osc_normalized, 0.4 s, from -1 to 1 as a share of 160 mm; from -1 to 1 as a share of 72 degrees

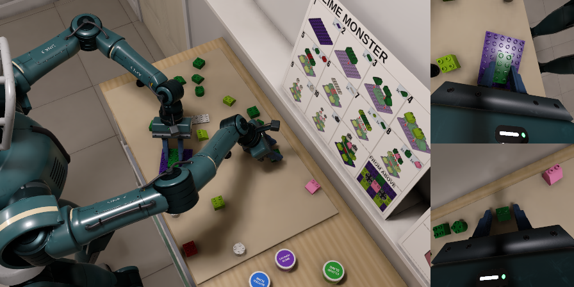R 711 -133 57, 61 -12 -79, -20 -98 0, 46. L 435 -7 53, -22 -37 -90, -87 50 1, 30. Base. Camera 241 -759 1242, 23 51 -83, 89 -45 -4

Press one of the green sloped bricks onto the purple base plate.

[-0.001, 0.003, -0.108, 0.000, 0.000, 0.005, 0.16, -0.023, -0.063, -0.063, 0.000, 0.000, 0.000, 0.67, 0.000, 0.000, 0.000]
